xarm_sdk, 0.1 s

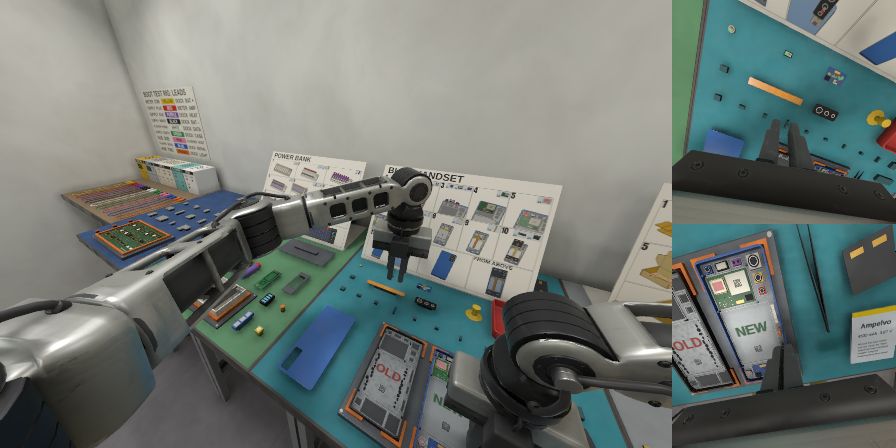R 325 -50 35, 0 0 -100, -1 -100 0, 3. L 535 130 84, 0 0 -100, 16 -99 0, 13. Base. Camera 119 46 420, 77 45 -46, 50 -87 0
right.set_servo_cartesian([324.7, -50.2, 34.5, -179.8, -0.2, -0.8])
right.set_gripper_position(21)
left.set_servo_cartesian([535.2, 129.8, 84.1, -179.8, -0.2, 9.3])
left.set_gripper_position(99)
base.move(0.0, 0.0, 0.0)

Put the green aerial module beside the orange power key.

right.set_servo_cartesian([325.6, -49.9, 31.0, -179.8, -0.2, -0.8])
right.set_gripper_position(1)
left.set_servo_cartesian([535.2, 129.9, 84.1, -179.8, -0.2, 9.3])
